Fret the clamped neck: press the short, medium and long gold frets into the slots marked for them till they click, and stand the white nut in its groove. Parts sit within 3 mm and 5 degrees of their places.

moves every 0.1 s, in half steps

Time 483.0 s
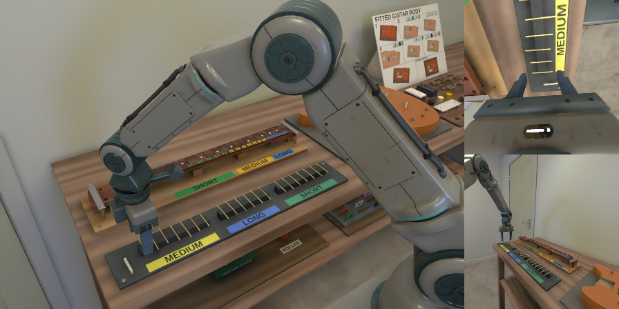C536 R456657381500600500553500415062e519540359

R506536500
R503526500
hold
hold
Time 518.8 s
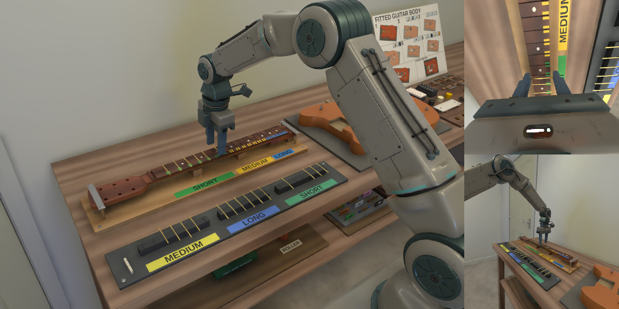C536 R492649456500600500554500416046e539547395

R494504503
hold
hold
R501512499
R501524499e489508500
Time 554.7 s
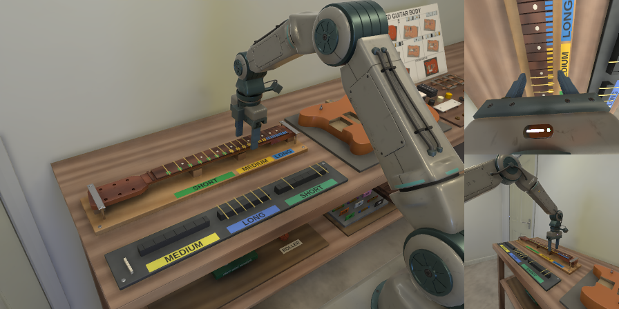C536 R514652471500600500553500416065e548549402

R510472487
R527470465
R544474439
R557484418
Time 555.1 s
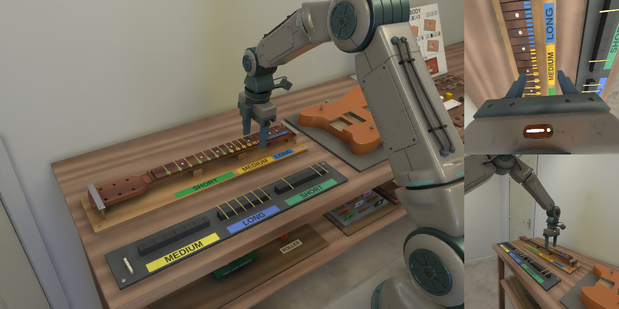C536 R520647462500600500553500415065e552541397

R564498408
R567508406
R567520408
R563532413
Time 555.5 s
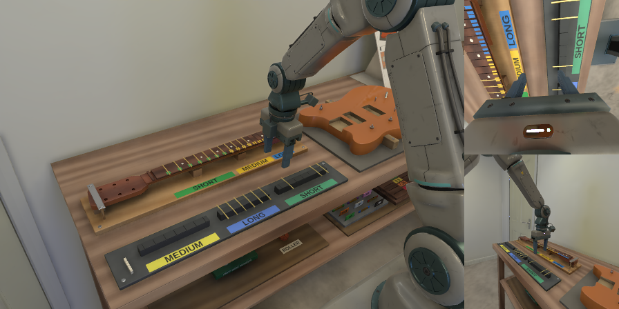C536 R534649442500600501553501415065e560530385

R550542431
R531548455e500502500
R514548477e490512513
R506540492e489516517
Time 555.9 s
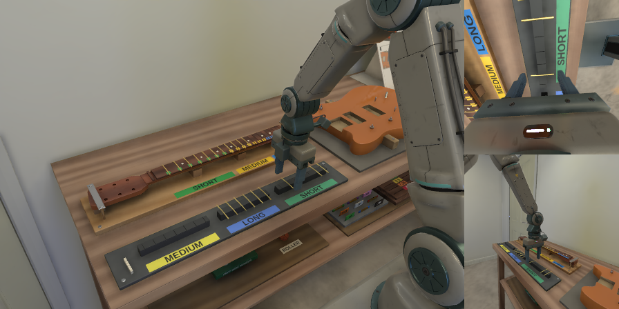C536 R540658434500600500553500415065e561529384

R501524499e493510516
Re497504508
R500502500
hold
hold
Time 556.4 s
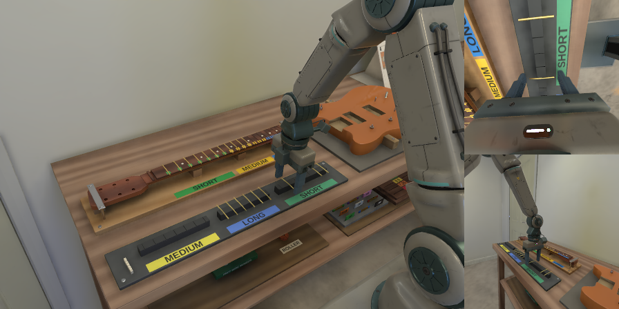C536 R540661434500600500553500415065e560530386

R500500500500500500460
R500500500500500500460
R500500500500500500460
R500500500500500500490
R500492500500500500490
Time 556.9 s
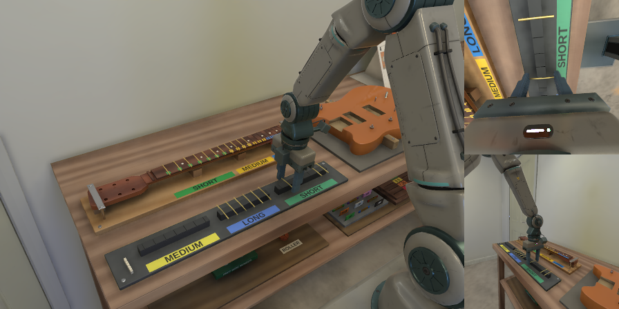C536 R540661434500600500553500415050e560530386

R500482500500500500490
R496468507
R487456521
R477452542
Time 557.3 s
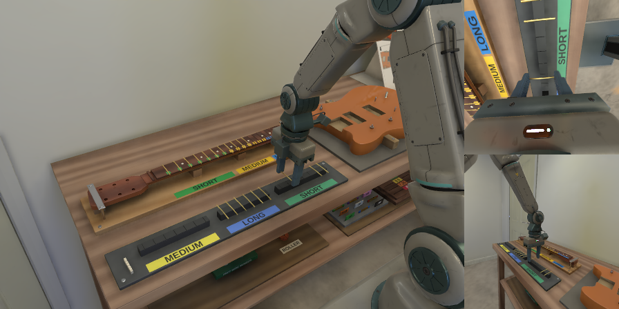C536 R539655435500600500553500415050e561528384

R464456563
R457466576
R453476583
R452484585
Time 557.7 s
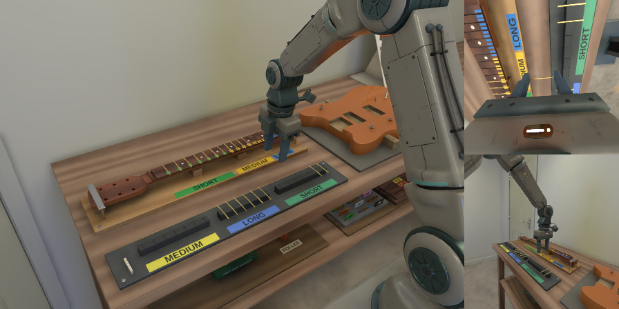C536 R531647450500600500553500415050e559532388

R450492586
R452498582
R457506573
R467512558
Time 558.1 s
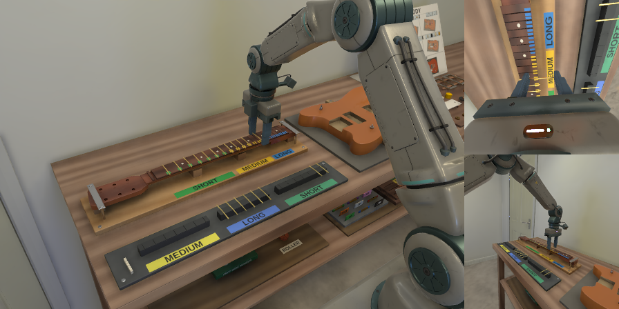C536 R521647467500600500553499415050e553543399

R477518539e479538524
R487516521
hold
hold
